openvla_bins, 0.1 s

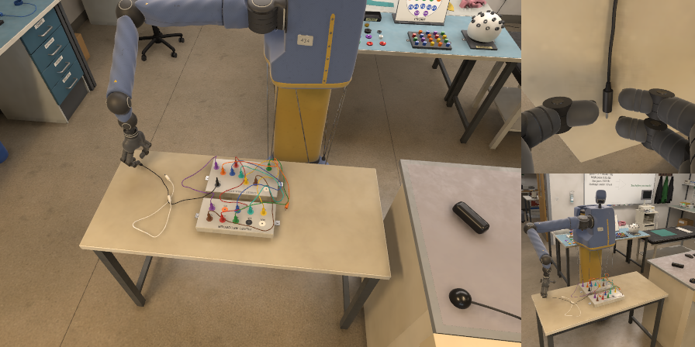R -578 -66 1633, -10 59 80, -56 63 -53, 16, tips 0 -20 158, 15 19 160, -15 19 160. Base. Camera 1249, 0 -64 -77

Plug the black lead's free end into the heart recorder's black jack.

128 124 131 128 128 128 27 128 128 128 128 128 128 128 128 128 133 128 128
